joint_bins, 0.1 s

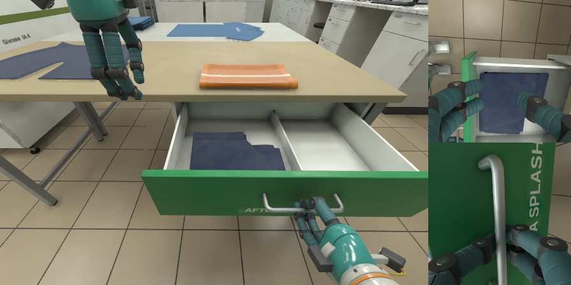R joints 45 45 -109 111 -35 -87 -56, 360 -193 91, 89 -1 -46, -46 -1 -89, 0, tips 0 -5 144, 12 3 144, -12 1 146. L joints 102 54 -98 102 -85 66 68, 470 137 318, 9 -1 -100, 100 1 9, 34, tips 0 26 145, 12 -26 146, -12 -25 146. Torso joints 485. Base. Head 0 43. Camera 192 0 438, 73 0 -68, 0 -100 0

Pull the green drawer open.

126 128 127 130 126 125 128 0 128 128 128 128 128 128 128 128 128 128 128 128 128 128 128 128 70 128 128 128 128 128 128 128 128 128 128 128 128 128 128 128
